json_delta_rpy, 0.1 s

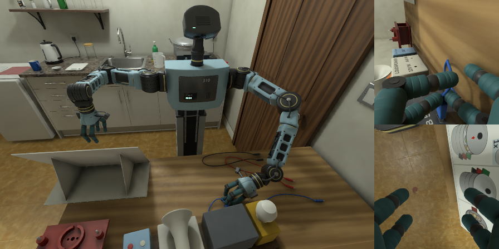R 236 -501 171, 0 -1 -100, 98 -22 0, 64, tips 19 -40 131, 19 40 131, -19 40 131, -19 -39 131. L 553 41 48, 18 -91 -38, -4 38 -92, 11, tips 19 40 131, 19 13 111, -19 0 125, -19 17 131. Base. Camera 884 -162 697, -79 11 -61, 13 99 2

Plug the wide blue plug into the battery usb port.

{"left": {"position": {"x": 0.3, "y": -0.3, "z": 0.3}, "rotation": {"roll": 3.0, "pitch": 0.4, "yaw": 0.0}}}
